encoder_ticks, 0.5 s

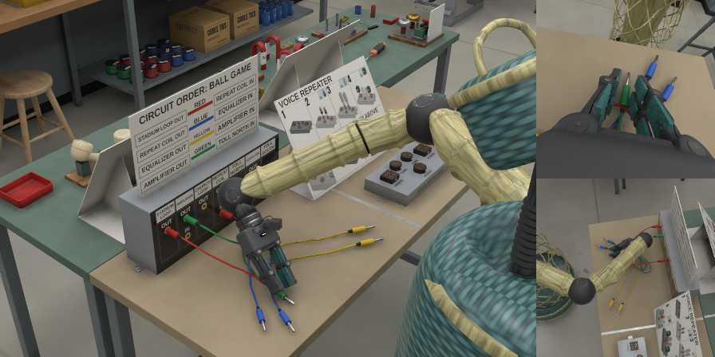R joints 92 29 66 87 -48 -94 52, 642 -89 38, -73 3 -68, 3 100 1, 25. Torso joints 688. Camera -275 743 1139, 63 -55 -55, -66 -75 0
3091,2380,2796,3041,1500,976,2636,25,688

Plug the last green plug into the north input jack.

3090,2380,2792,3041,1493,971,2622,25,688
